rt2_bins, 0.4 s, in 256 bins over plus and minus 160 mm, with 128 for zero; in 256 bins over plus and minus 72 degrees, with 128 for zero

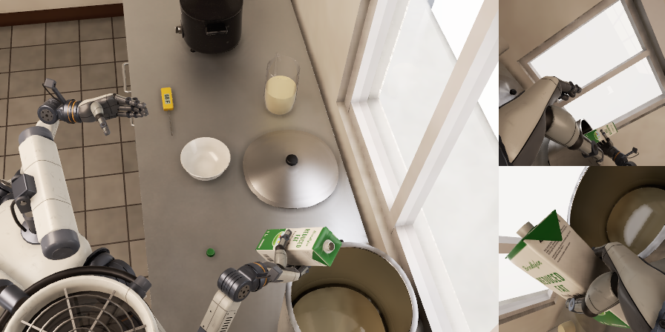R 412 -463 412, 97 22 -8, 12 -76 -64, 62, tips 16 12 125, 20 89 126, 4 89 125, -13 89 122, -28 92 108. L 403 72 515, -17 -97 16, -99 17 -3, 96, tips 15 12 123, 21 -106 124, 4 -106 125, -13 -107 122, -28 -104 102. Camera -271 -727 1764, 49 30 -82, 57 -82 4

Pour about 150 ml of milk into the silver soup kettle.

0 130 115 119 150 133 118 129 128 128 128 128 128 128 128 128 128 128 128 128 129 129 127 128 128 128 128 128 128 0 128 128 128 128 128 128 128 128 128 128 128 128 128 128 128
